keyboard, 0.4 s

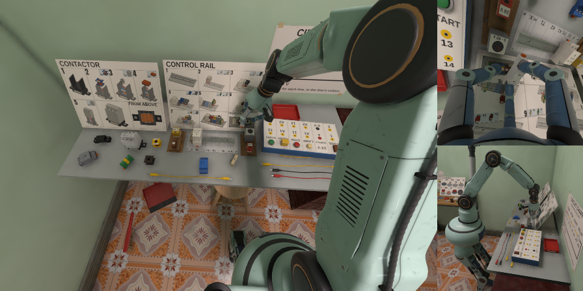R 121 543 456, -24 97 6, -93 -25 25, 39, tips 0 -26 145, 25 13 146, -25 13 146. Base. Camera 673, 0 86 51, 100 0 0

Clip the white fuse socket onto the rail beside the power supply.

> a103 f32 s20 q7 x15
